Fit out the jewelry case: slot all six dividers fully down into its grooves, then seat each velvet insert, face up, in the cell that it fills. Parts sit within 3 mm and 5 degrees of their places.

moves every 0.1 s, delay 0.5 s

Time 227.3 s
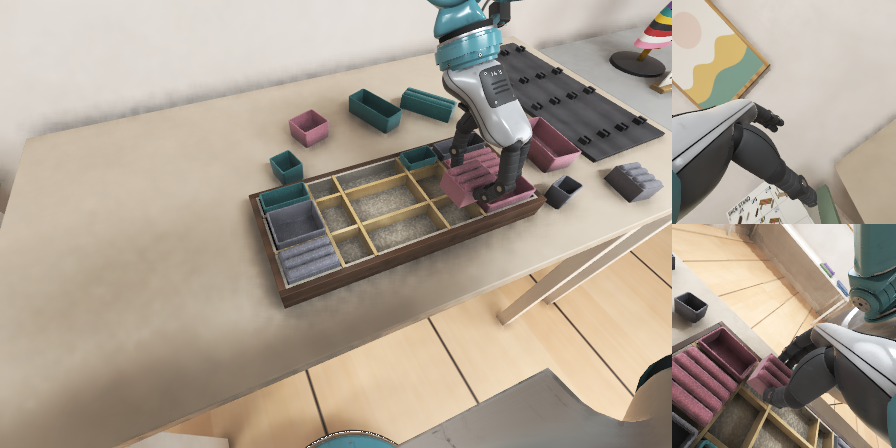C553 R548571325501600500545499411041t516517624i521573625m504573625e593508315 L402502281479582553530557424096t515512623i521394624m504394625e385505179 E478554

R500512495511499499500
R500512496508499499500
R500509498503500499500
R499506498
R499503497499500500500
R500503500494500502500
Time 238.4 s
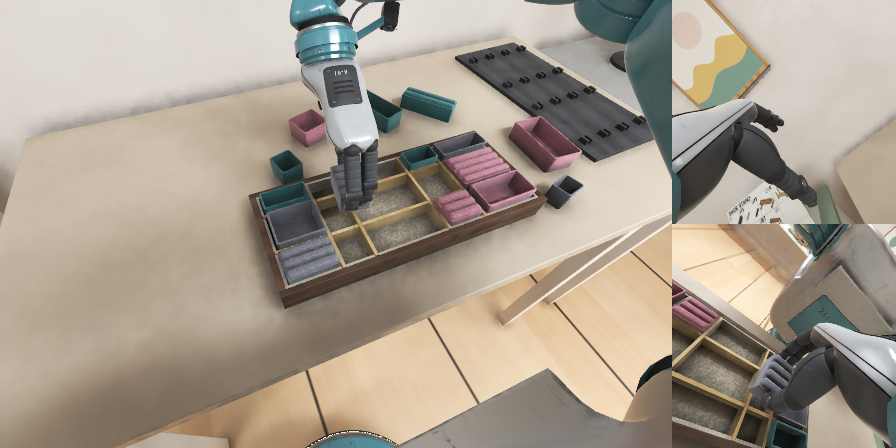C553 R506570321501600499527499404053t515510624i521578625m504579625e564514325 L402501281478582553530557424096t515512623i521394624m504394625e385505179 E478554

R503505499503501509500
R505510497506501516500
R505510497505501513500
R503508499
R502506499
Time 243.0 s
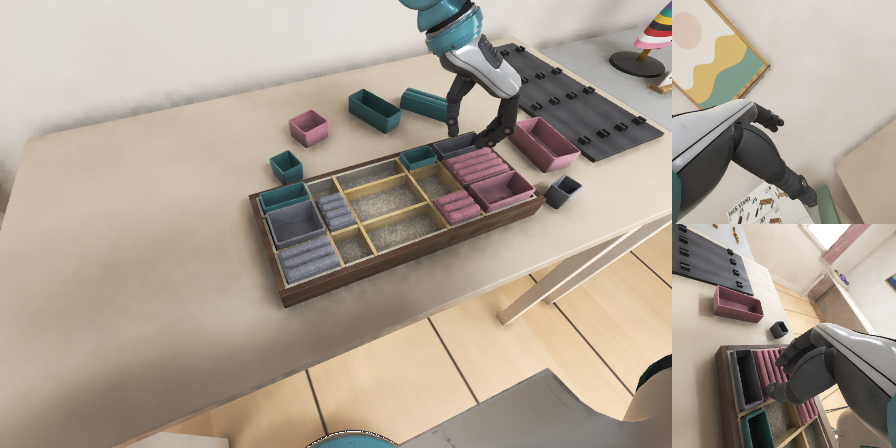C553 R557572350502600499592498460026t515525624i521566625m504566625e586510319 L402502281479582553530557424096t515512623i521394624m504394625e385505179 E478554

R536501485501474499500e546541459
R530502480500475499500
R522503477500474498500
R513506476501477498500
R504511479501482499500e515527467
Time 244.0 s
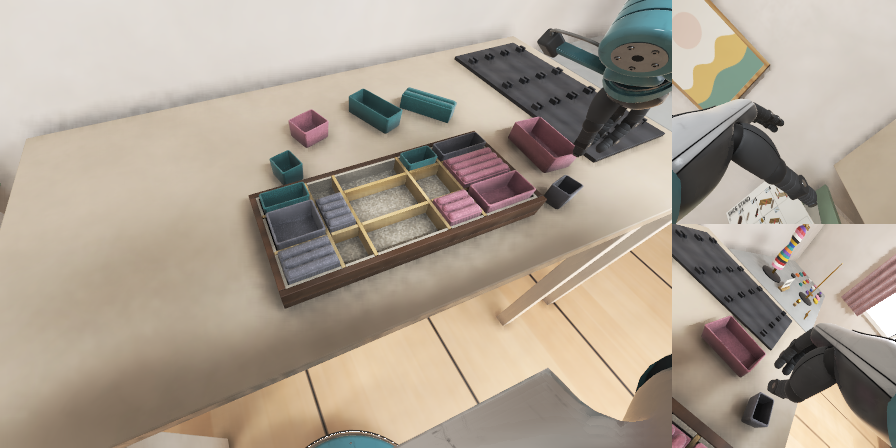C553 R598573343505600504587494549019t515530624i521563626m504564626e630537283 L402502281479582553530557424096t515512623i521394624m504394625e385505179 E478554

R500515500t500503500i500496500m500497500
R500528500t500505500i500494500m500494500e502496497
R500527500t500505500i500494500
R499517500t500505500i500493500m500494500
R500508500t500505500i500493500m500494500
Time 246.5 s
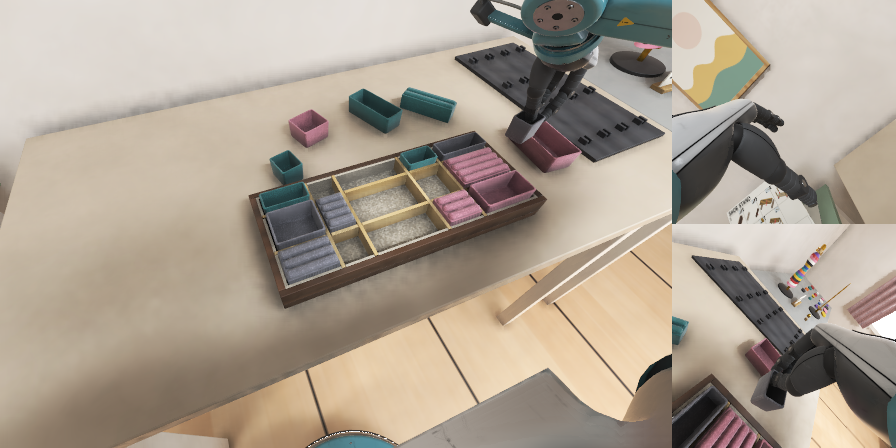C553 R580569357506600504585493553000t515539624i522550625m505553625e614522304 L402502281478582553530557424096t515512623i521394624m504394625e385505179 E478554

R447499488500503501500e450481509
R449499484500503501500e450483505
R450500481e453489503
R451500477500502500500e453489499
R453500474500503500500e452488495
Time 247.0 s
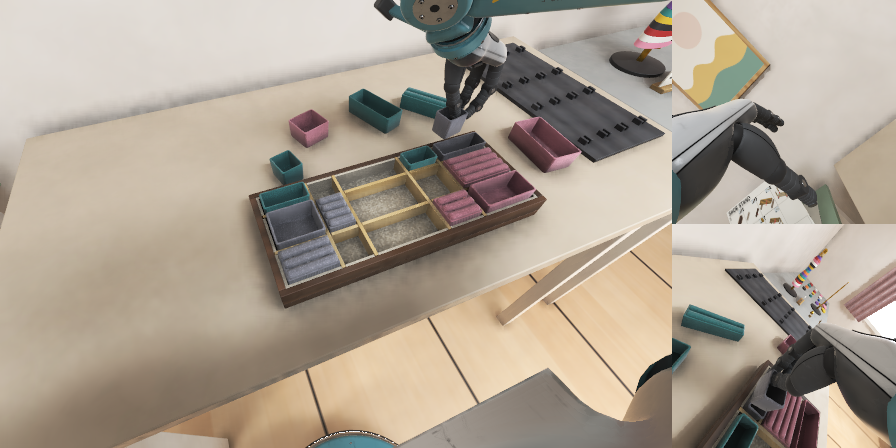C553 R549569360507600503588492547000t515539624i522550625m505553625e589510318 L402502281478582553530557424096t515512623i521394624m504394625e385505179 E478554

R455500471500503500500e455491493
R458503469499503501500e458495492
R468509473499502501500e466497492
R480511479500502500500e476498493
R491508488500501500500
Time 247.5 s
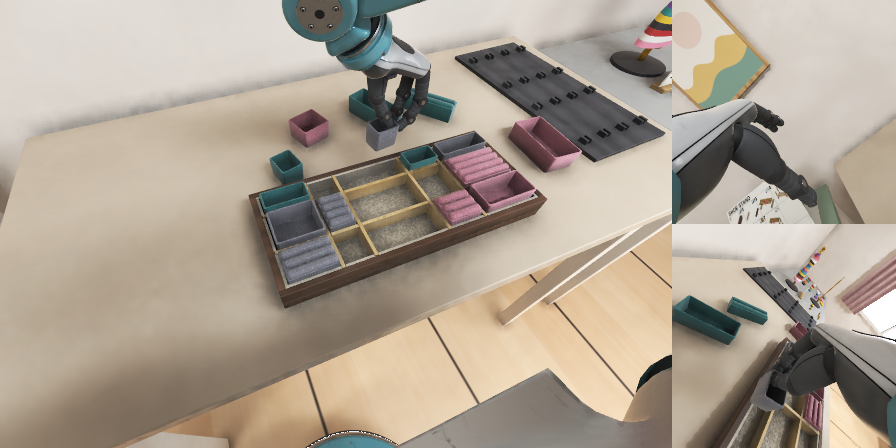C553 R524569352506600503590493543000t515539624i522550625m505553625e562502320 L402502281478582553530557424096t515512623i521394624m504394625e385505179 E478554

hold
hold
hold
R500508501499504498500
R499515501499508497500
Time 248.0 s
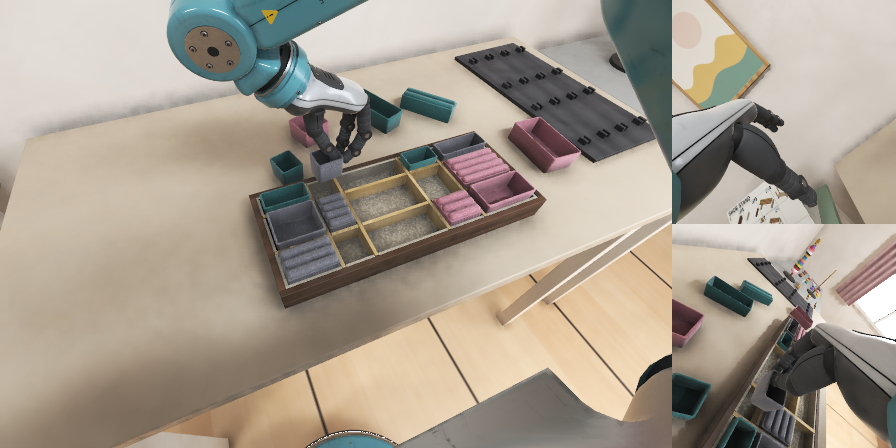C553 R503572337507600503592493538000t515539624i522550625m505553625e542499316 L402502281478582553530557424096t515512623i521394624m504394625e385505179 E478554

R499519500499506497500
R500518500
R501516500
R501514500
R500508500t504520492
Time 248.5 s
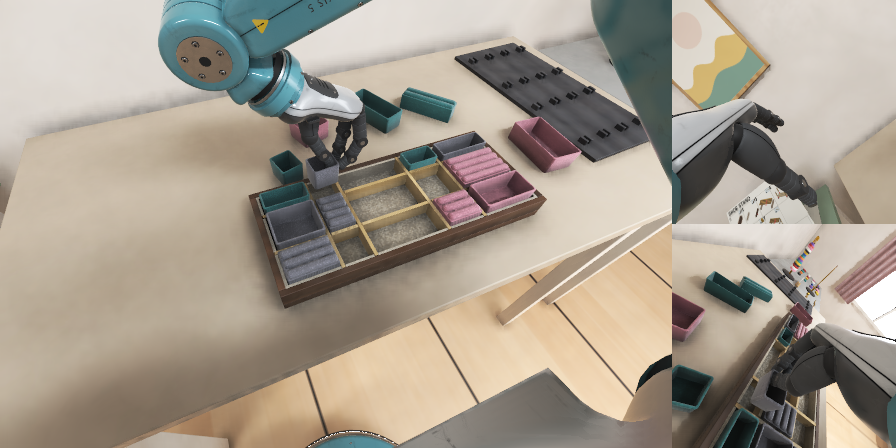C553 R502573336507600502593492536000t515539624i522550625m505553625e540500317 L402502281478582553530557424096t515512623i521394624m504394625e385505179 E478554

hold
hold
R500501500
Rt502510497i499494498m500497499
R499502500t499500500i500499500m500499500
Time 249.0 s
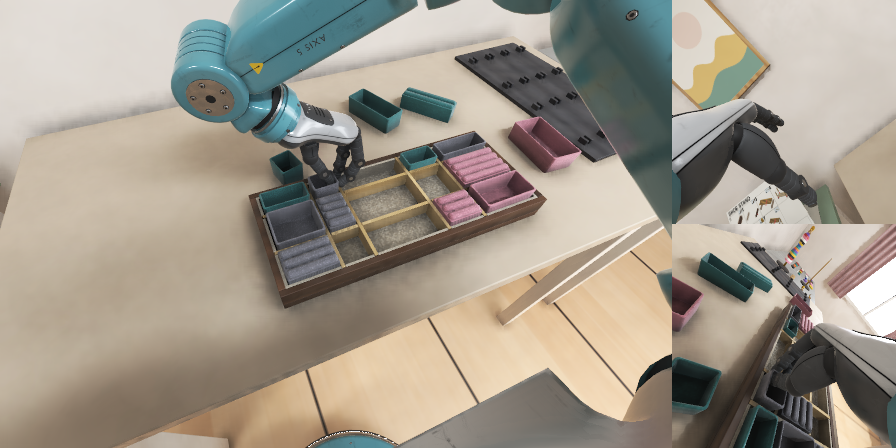C553 R502582336510599501595490531000t515539624i522550625m505553625e537506318 L402502281478582553530557424096t515512623i521394624m504394625e385505179 E478554

Rt500499500i500501500m500501500
R499502499t500499500m500502500
R499498499t500499500i500503500m500503500
R499492500t500498499m500504500
R499485501t500491499i500513500m500509500
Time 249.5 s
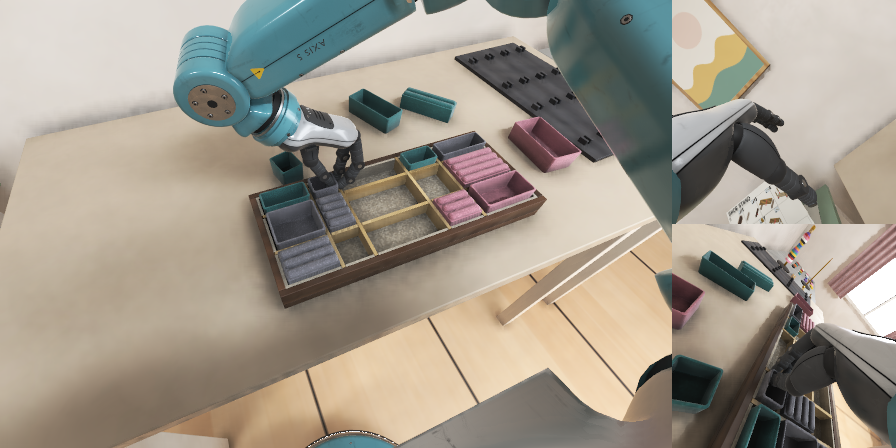C553 R502583336510599501595490531000t515539624i522551626m504552625e537506318 L402502281478582553530557424096t515512623i521394624m504394625e385505179 E478554

R498479501500498500500t500493500i500510500
R492478508501494501500t500496501
R481482520500488502500i499502500
R472490530500484502500
R468498533500483502500
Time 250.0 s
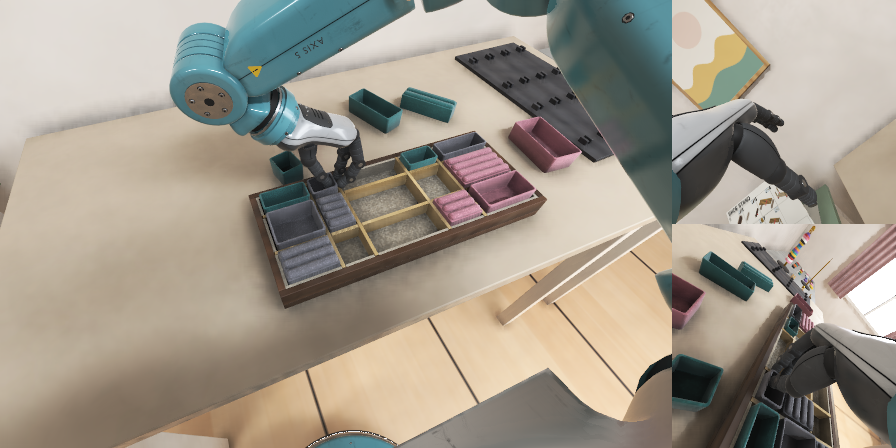C553 R502582335510599501595490531004t515536624i522554626m504556625e537506318 L402502281479582553530557424096t515512623i521394624m504394625e385505179 E478554

R472505529501485502500e480510497
R480511521501488501500
R488512512501491501500
R495507505
hold
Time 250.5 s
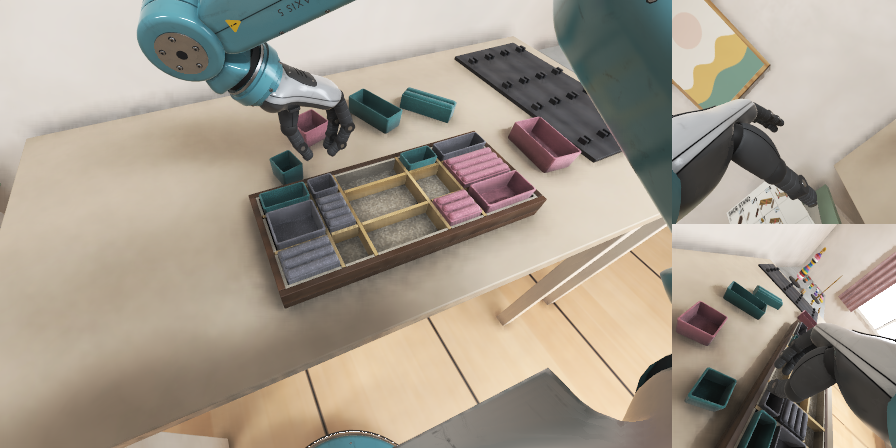C553 R495572343508600502589492545019t515529625i521564626m504563625e535503316 L402502281478582553530557424096t515512623i521394624m504394625e385505179 E478554

R500500500
hold
hold
R500515500t500505500i500496500m500498501
R500528500t500507500i500494500m500496501
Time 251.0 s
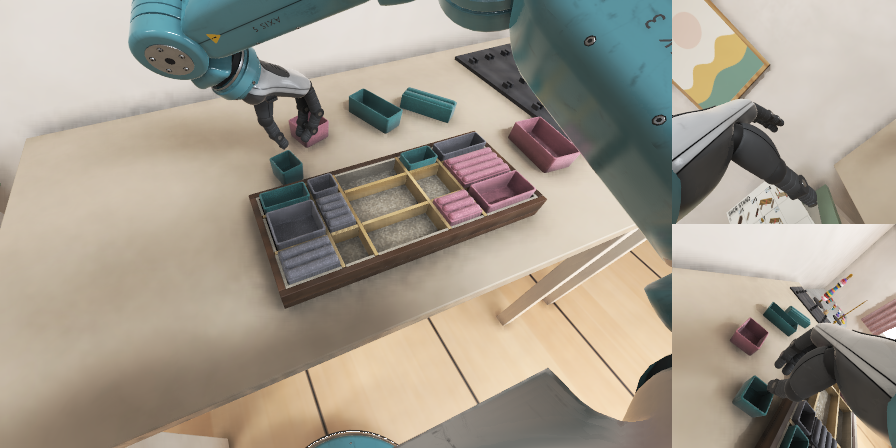C553 R485576352506600504579493561019t515530625i521564626m504563625e529508315 L402502281478582553530557424096t515512623i521394624m504394625e385505179 E478554

R500528500i500493500m500495500
R500517500t500506499i500493499m500494499
R500508500t500506499i500493499m500494499e501508503
Rt500505500i500494500m500495500
Rt500499500i500499500m500496500
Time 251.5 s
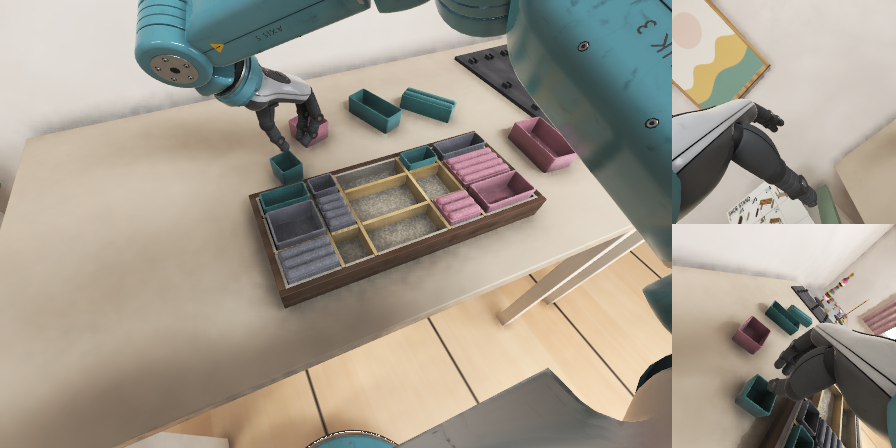C553 R485580353505600504579493561015t515532625i521562626m504562626e529509316 L402502281478582553530557424096t515512623i521394624m504394625e385505179 E478554

Rt500501500i500498499m499500500
Rt501508497i499493497m500499499
R500499500t502518494i499491496m500497498
R500492500t503522491i499490495m501495497
R500483499500501500500i499491495e505494500
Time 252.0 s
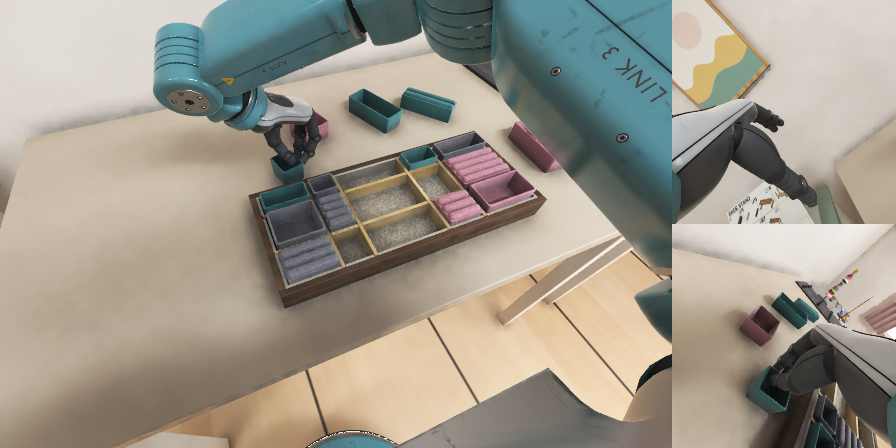C553 R485587353505600504579493561000t515539625i521554627m504554625e528514317 L402502281479582553530557424096t515512623i521394624m504394625e385505179 E478554

R503469495500503500500i499491495
R507459489500505500500i500491495e510474495
R515464477500506500500t504520492e514470494
R522477466499507500500e521473496
R527489459499507500500
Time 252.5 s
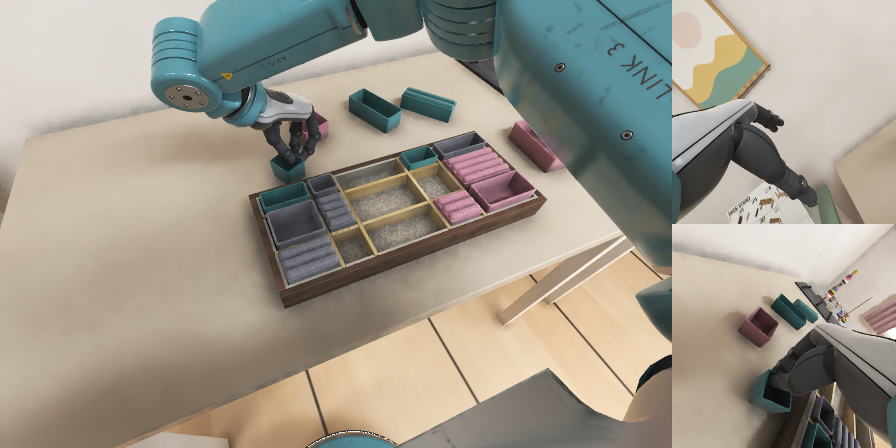C553 R485584352505600504579493560000t514539624i521550625m505554625e528513317 L402502281479582553530557424096t515512623i521394624m504394625e385505179 E478554

R528496457499506499500
R528500456499506499500
R528501456499507499500
R528502456499507500500
R527504457499507500500e511491497
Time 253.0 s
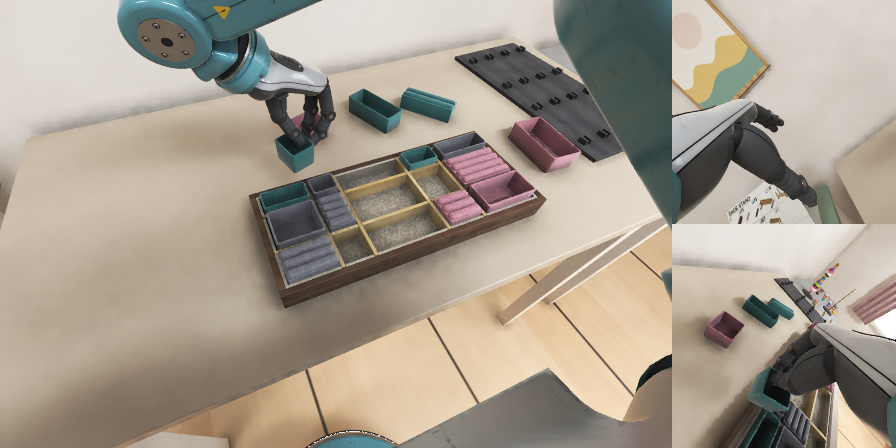C553 R491569344505600504584494553000t515540624i522552625m505554625e535502315 L402502281479582553530558424096t515512623i521394624m504394625e385505179 E478554

R522508466499506499500
R515512477499505499500
R507510489
R502504496
hold
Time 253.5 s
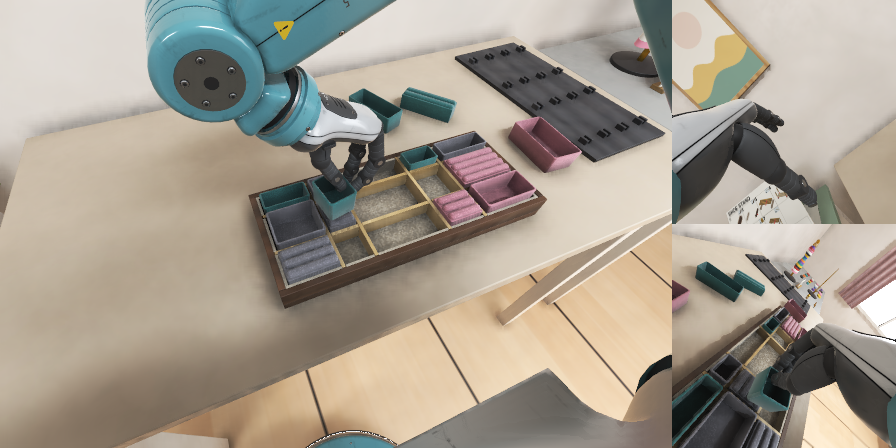C553 R507569318505600503590494543000t515540624i522552625m505554625e545495315 L402502281479582553530557424096t515512623i521394624m504394625e385505179 E478554

hold
hold
hold
Rt504519493i498488495m500493497
hold
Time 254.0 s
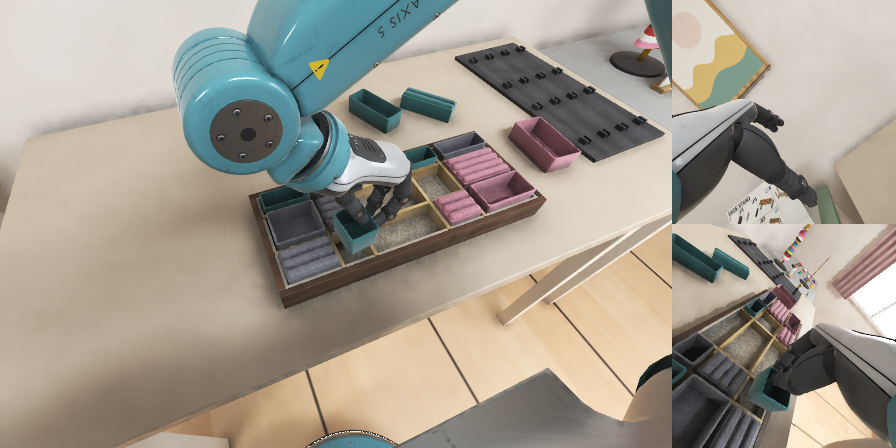C553 R513572310506600503592493538000t515540624i522552625m505554625e547494315 L402502281479582553530557424096t515512623i521394624m504394625e385505179 E478554

hold
R499508501497507498500
R498516502495513496500
R498519502496510497500
R500518501
R501516500
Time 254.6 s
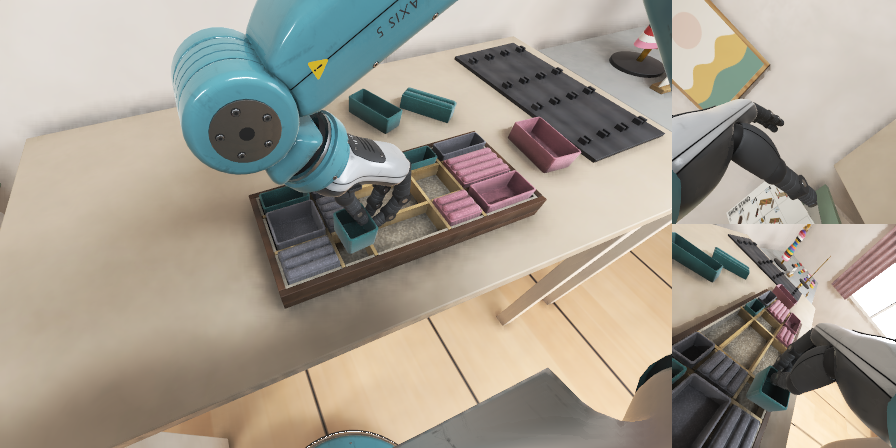C553 R513572310506600502592493538000t516541624i523552626m505554625e547494315 L402502281478582553530557424096t515512623i521394624m504394625e385505179 E478554

R499517500
R498513501t504515493i497485493m500490495
hold
hold
hold
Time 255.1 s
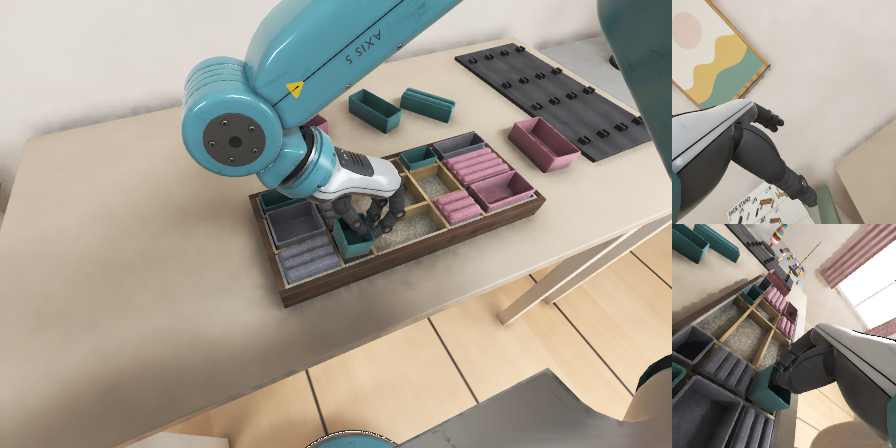C553 R513579310510599496596491526000t515542624i523553626m505556626e543500318 L402502281478582553530558424096t515512623i521394624m504394625e385505179 E478554

R499493500
R499486500
R500480500
R500478500e507485494
R500480500e505487494
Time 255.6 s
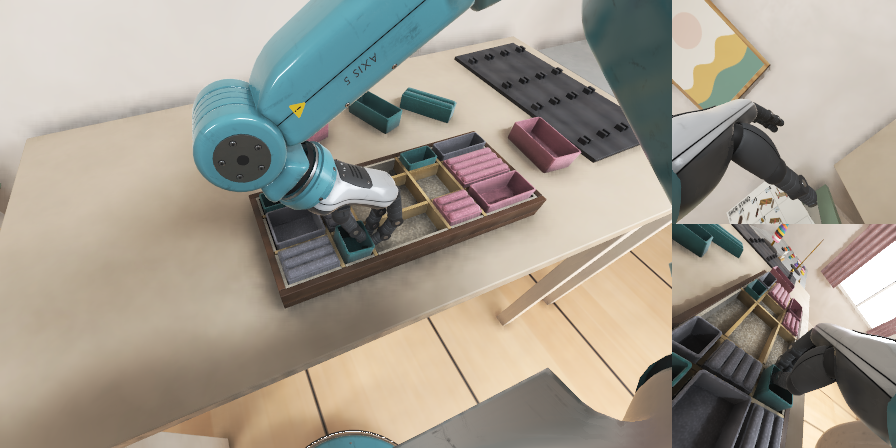C553 R513583310510599496596491526000t515542623i522553626m505556626e542503318 L402502281478582553530557424096t515512623i521394624m504394625e385505179 E478554

R500485499e504491496
R500493500e502496498
hold
R500500500
hold
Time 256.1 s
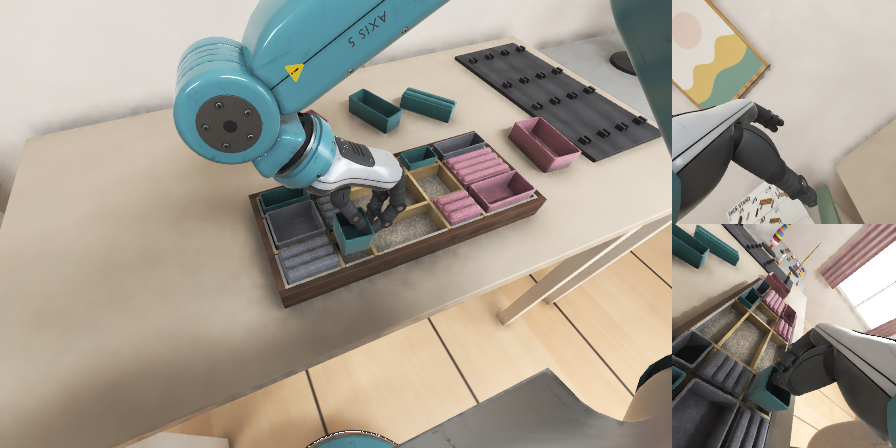C553 R512574310510599496596492526000t515541623i521553625m505554625e544498317 L402502281479582553530557424096t515512623i521394624m504394625e385505179 E478554

hold
hold
R499511500498497496500
R498520500497494492500
R498522501498495493500
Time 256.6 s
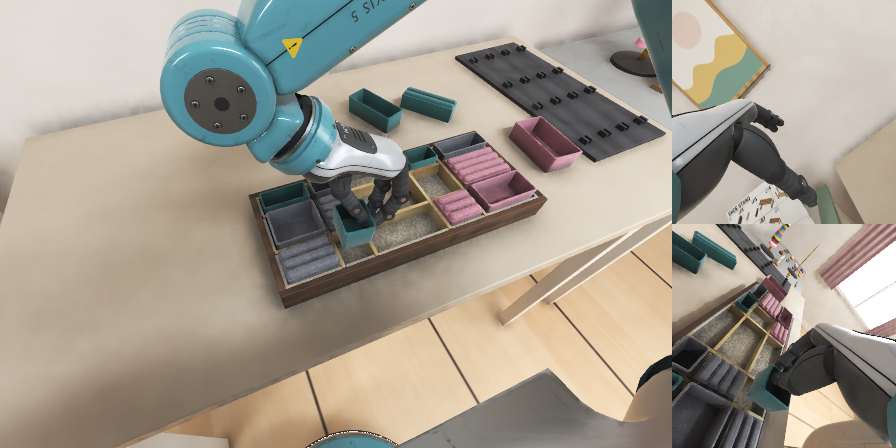C553 R512571310510599496596492526000t515541623i521553625m505554625e546495315 L402501281479582553530557424096t515512623i521394624m504394625e385505179 E478554

R499519500
R501515500
R501512500
R500507500
hold
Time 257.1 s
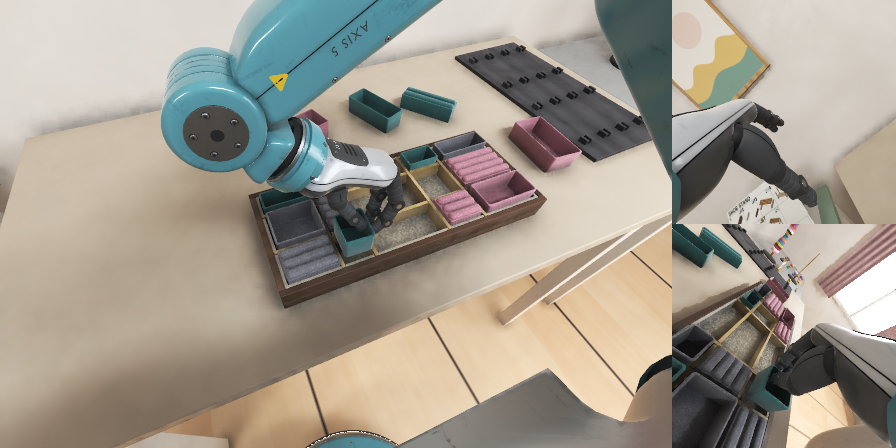C553 R512577310517598494594486532000t515541623i521553625m505554625e542499316 L402501281478582553530557424096t515512623i521394624m504394625e385505179 E478554

hold
R500501500t504513496i499490496m500494497
Rt501504499i500497499m500498499
Rt500499500i500501500m500501500
R500500500i500501500m500502500
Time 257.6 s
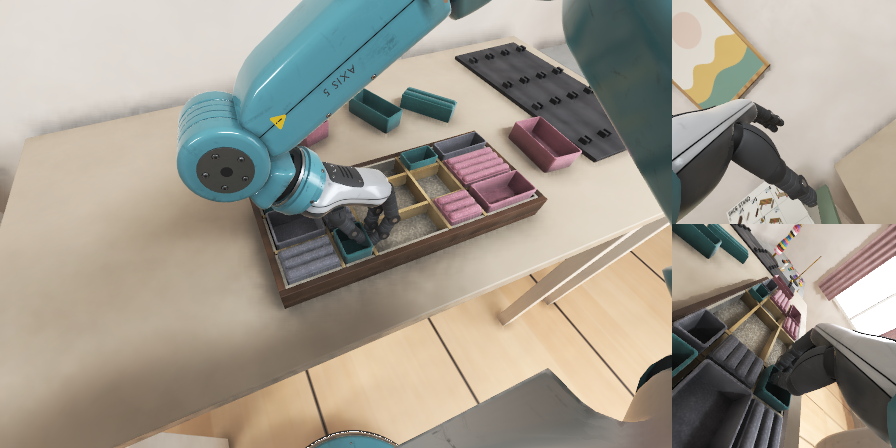C553 R512583310518598494593485532000t515541623i521553625m505554625e538503317 L402501281478582553530557424096t515512623i521394624m504394625e385505179 E478554

R500495500t500499500i500502500m500502500
R500488501t500498500i500503500m500502500
R501480502500499501500t500494500i500507500m500505500
R503476507500497501500t500488500i500512500m500511500
R511480523500493501500t500484500i500516500m500514500e521484497
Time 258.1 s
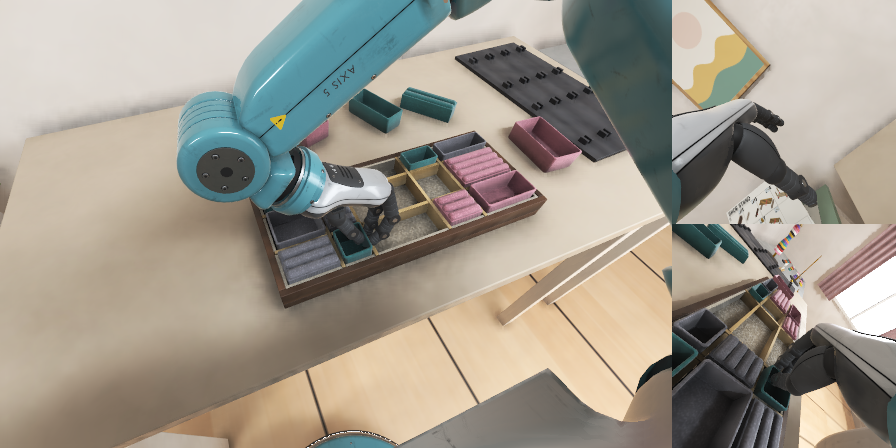C553 R512583310518598494593485532001t515539624i522554626m505555625e538503317 L402501281478582553530557424096t515512623i521394624m504394625e385505179 E478554

R518487539501491502500t500481500i499517500m500515500e529481496
R521494546501489503500t500485500i499515500m500515500e531487498
R521498548501489503500
R522500549501489502500
R523500549501489502500
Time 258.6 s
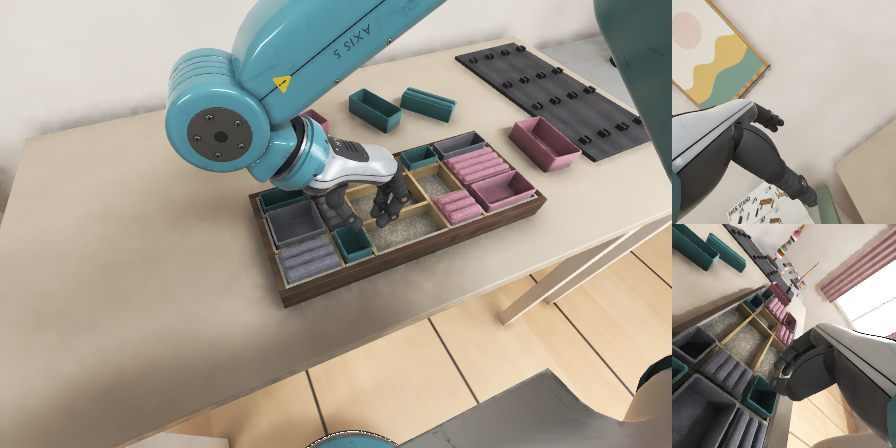C553 R513574312517598495592486535019t515530624i522564626m505564625e542499317 L402501281478582553530557424096t515512623i521394624m504394625e385505179 E478554

R522500549501489503500
R522500549501489503500
R522501550501489503500
R522501550501488503500e531515502
R522501549501488503500e531523504
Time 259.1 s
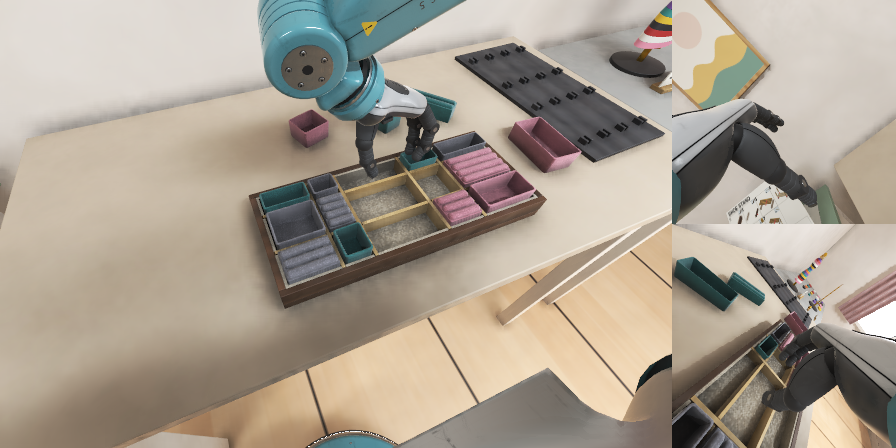C553 R523572335513599498586489551053t515513624i521581626m505581625e559495317 L402502281479582553530557424096t515512623i521394624m504394625e385505179 E478554

R522501549500489503500e526524504
R522501550500489503500e523524503
R522501550501489503500e518521502
R523503549501489503500
R521506547500489502500
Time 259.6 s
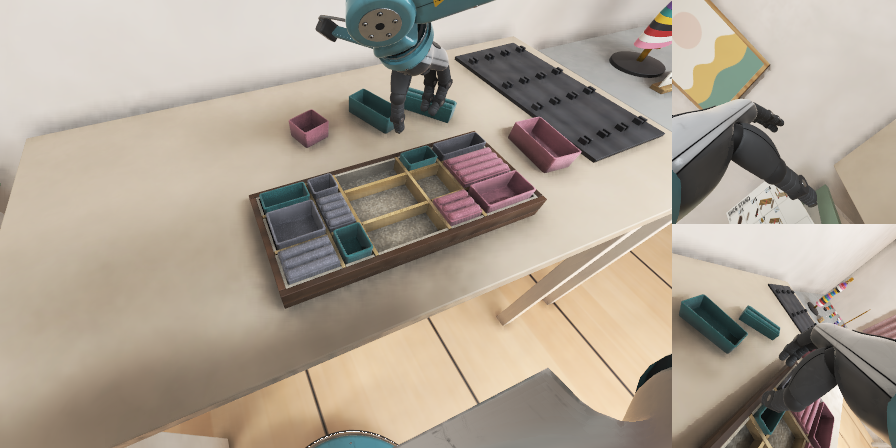C553 R534572361508600500574493567054t515513624i521581626m505582625e575500318 L402502281479582553530557424096t515512623i521394624m504394625e385505179 E478554

R516510537500491502500
R510514524501493502500
R505512512
hold
hold
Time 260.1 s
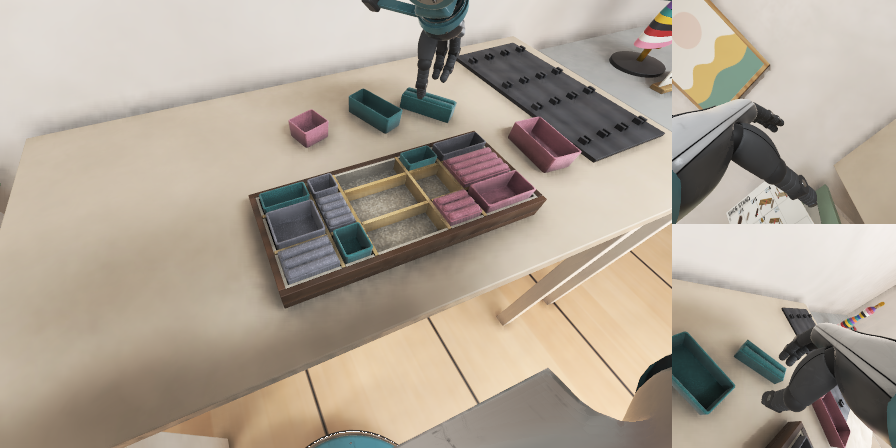C553 R547573389503600500558498581054t515513624i521581626m505582625e585512320 L402502281479582553530557424096t515512623i521394624m504394625e385505179 E478554

hold
hold
R499513500t500504500i500497500m500497500
R499525500t500506500i500495500m500495500
R500526499t500506500
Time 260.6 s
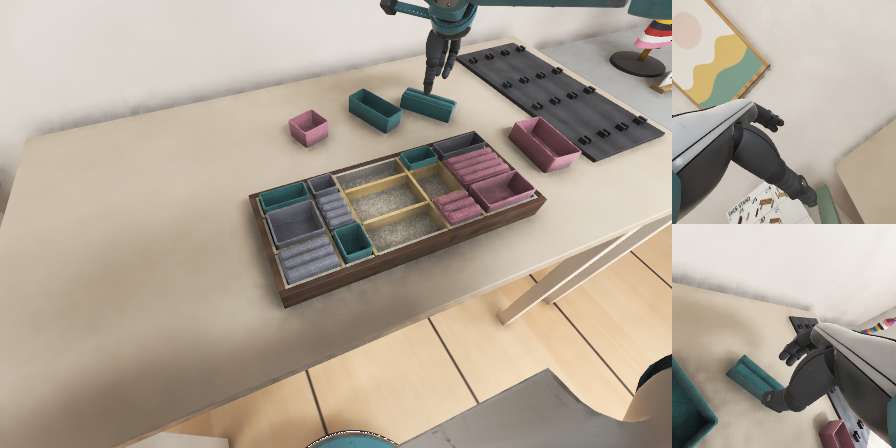C553 R551577398501600501551499586054t515513624i521581626m505582625e585516321 L402502281478582553530557424096t515512623i521394624m504394625e385505179 E478554

R500518500t500504500i500495500m500495500
R500509500t500503500i500495500m499495500
Rt500503500i500494500m499495500
Rt500503500i500494500m500495500
Rt500503500i500494500m500495500
Rt500503500i500494500m500495500
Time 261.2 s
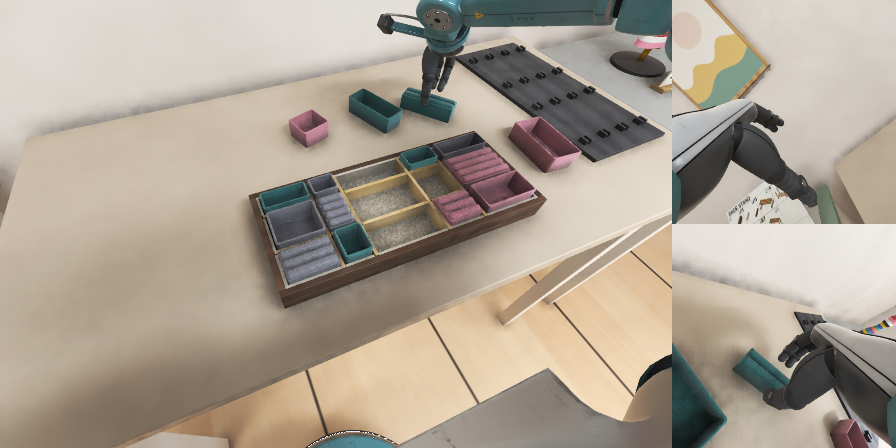C553 R551585398501600501551499586045t515517624i521577626m505577625e585519322 L402502281478582553530557424096t515512623i521394624m504394625e385505179 E478554

Rt500504500i500494500m500495500
Rt500499500i500499500m500495500
R500499500t500502500i500497499m500499500
R500491500500499501500t501508499i500494498m500499499
R499481499500498501500t501514497i500492497m500498498
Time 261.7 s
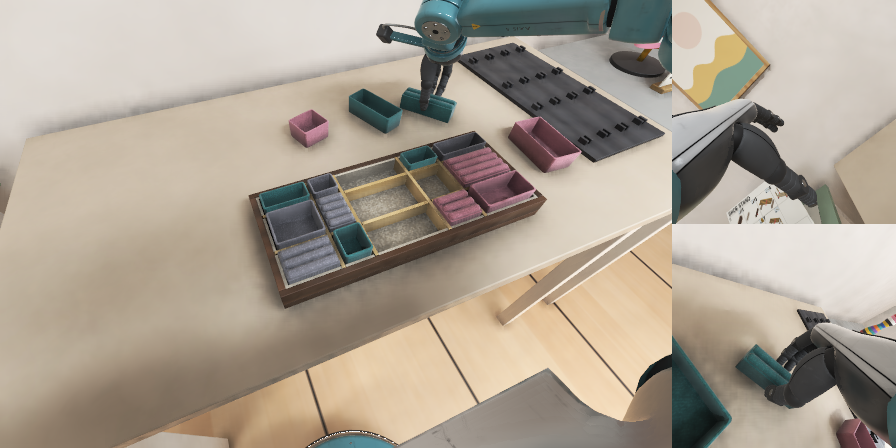C553 R551587398501600501551499586034t515521624i521570626m504571625e585520322 L402502281478582553530557424096t515512623i521394624m504394625e385505179 E478554

R497466494500492500500t501515497i500492498
R492457486500485500500t501515497i500491498m500496499
R485463473500481500500t501514497i500490498
R478478462500481500500t501513497e519485486
R473491456499481500500e517491488
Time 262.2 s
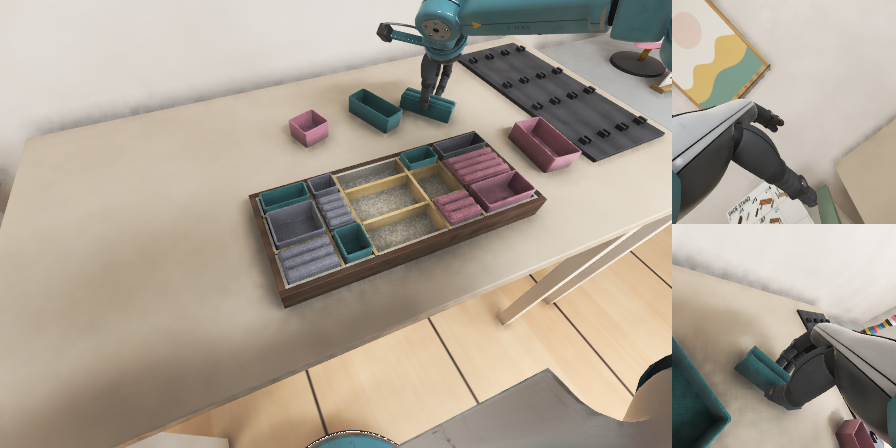C553 R551587398501600501551499586030t515521625i521565626m504566626e585520322 L402502281478582553530557424096t515512623i521394624m504394625e385505179 E478554

R472497453499481500500
R472499452500481500500
R471501452499481500500
R471501452499481500500
R471501452499481500500
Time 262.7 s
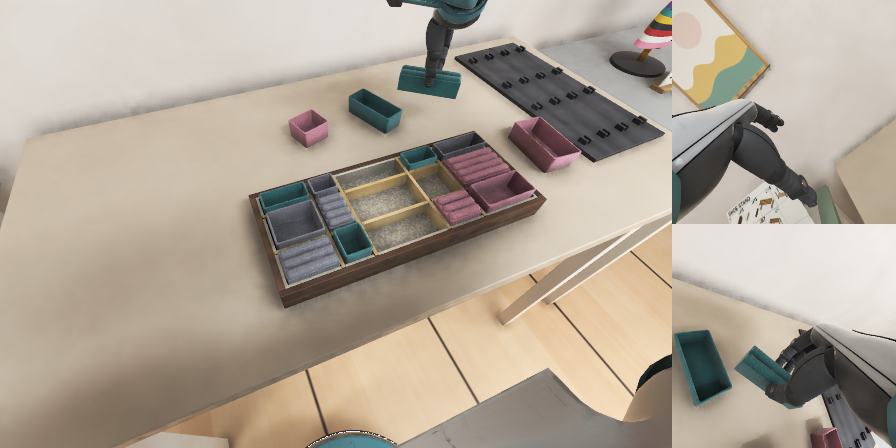C553 R546570389500600502531498595028t515523624i521565626m504567625e594512316 L402502281479582553530557424096t515512623i521394624m504394625e385505179 E478554

R471501453499481500500e499495499
R472504455499482500500e496494501
R478510464499485500500e496499503
R486514475499488501500e497501502
R493511488499493501500e499501501
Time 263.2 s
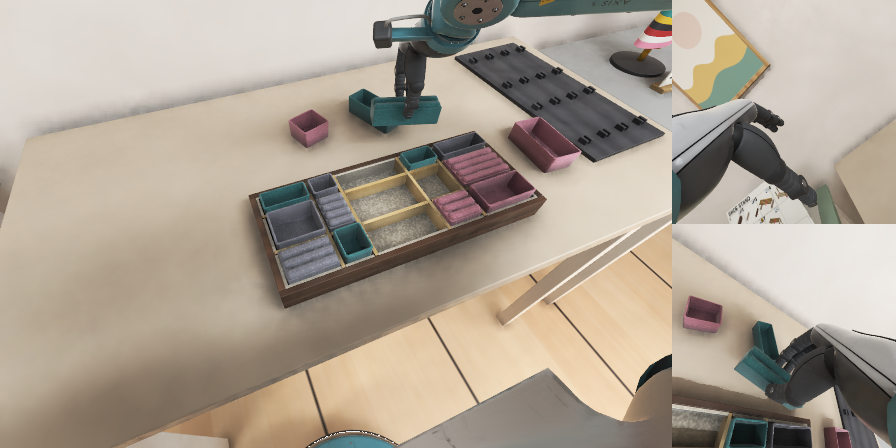C553 R529568362500600502493498600028t515523624i522565626m504566625e601512312 L402502281479582553530557424096t515512623i521394624m504394625e385505179 E478554

Re499503501
R499500499
hold
R500501501499500499500
R499506505493501495500
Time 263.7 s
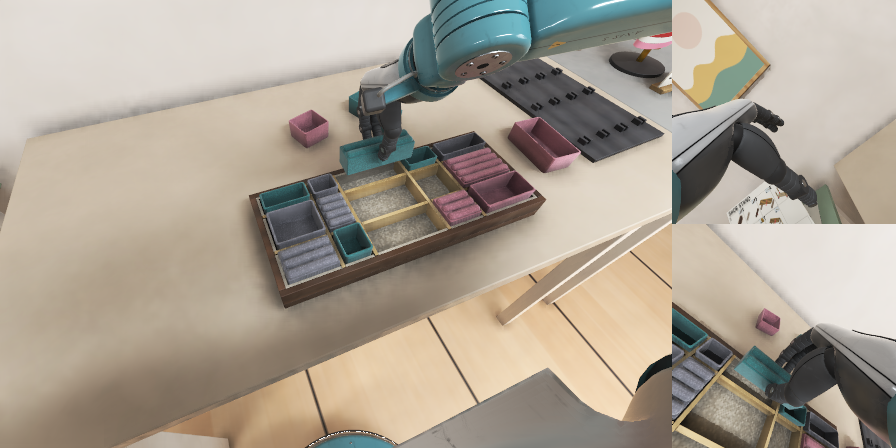C553 R517572342499600502464498593028t515523624i522565626m504566625e599510313 L402502281478582553530557424096t515512623i521394624m504394625e385505179 E478554

R497511508488502491500
R497511506491502493500
R499509502
R499505501
R497503501501500501500
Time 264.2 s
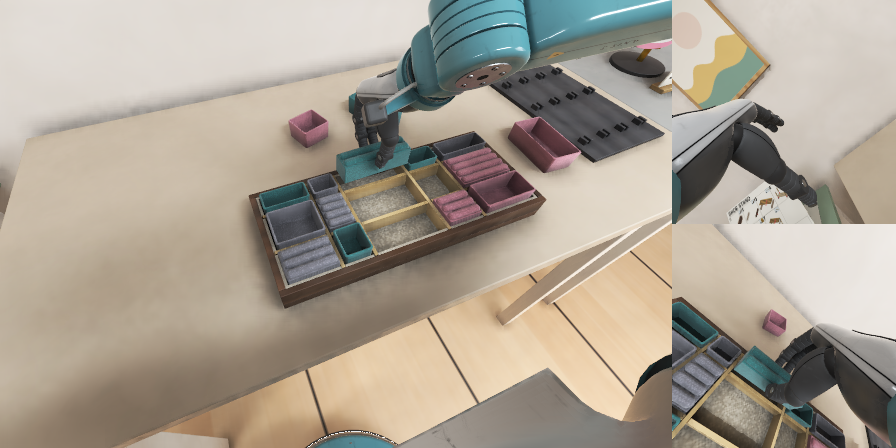C553 R517573341499600501462499592028t515523624i522565626m504566625e599511313 L402502281478582553530557424096t515512623i521394624m504394625e385505179 E478554

R499504499506500505500
R503506496510500508500
R504509495509500507500
R502512497506500505500t503515497i499491497
R501510499
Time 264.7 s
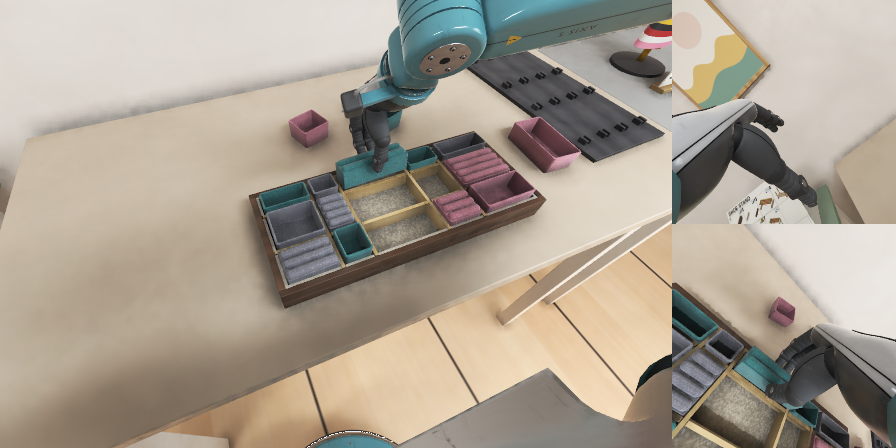C553 R516578343508599489465513593028t515523624i522565626m504566625e592510316 L402502281478582553530557424096t515512623i521394624m504394625e385505179 E478554

R501507499
hold
hold
hold
R501502499t501507499i500495499m500498500
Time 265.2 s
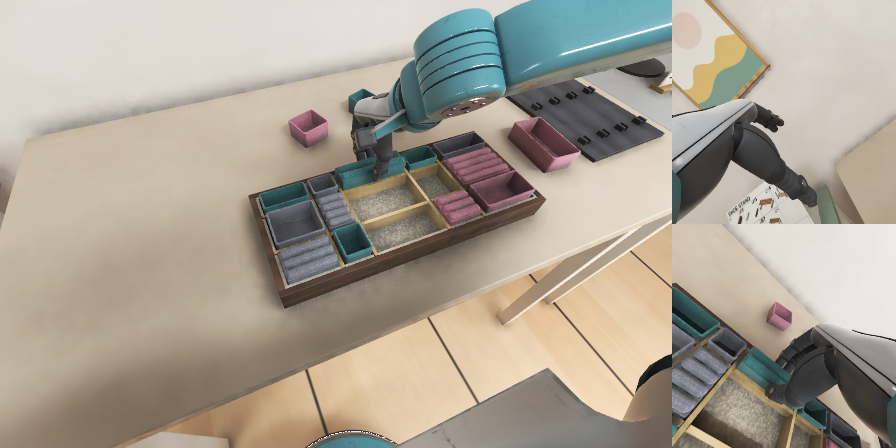C553 R516581342498600501464498593028t515523624i521564626m504566625e597515315 L402502281479582553530557424096t515512623i521394624m504394625e385505179 E478554

R501503499t500501500i500500501m500499500e500497499
R501502498t500499500i500501500m500501500
R501501498t500499500i500502500m500502500
R501496498t500498500i500502500m500503500
R501489499t500497500i500503500m500503500
R499481501500498500500t500494500i500510500m500508500
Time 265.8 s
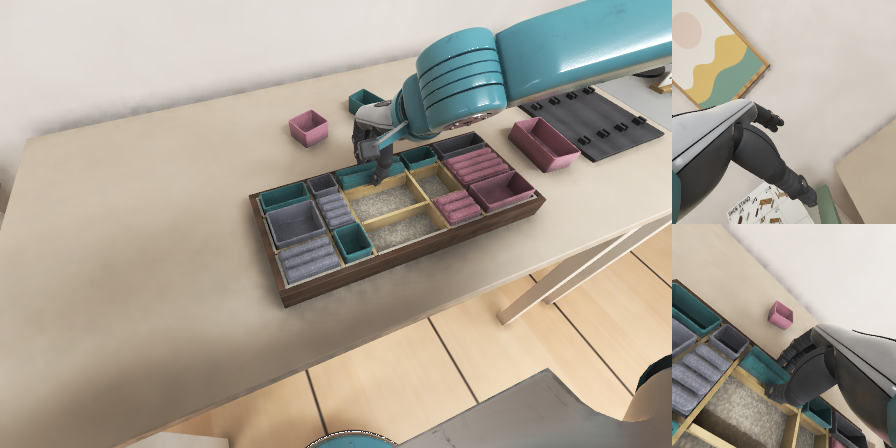C553 R516583342497600502464497593028t516522624i521565626m504566626e598516315 L402502281478582553530557424096t515512623i521394624m504394625e385505179 E478554

R495476506501497500500t500497500
R485480520502493500500i500506500
R477486530503491501500
R483494523502493501500
R494498509
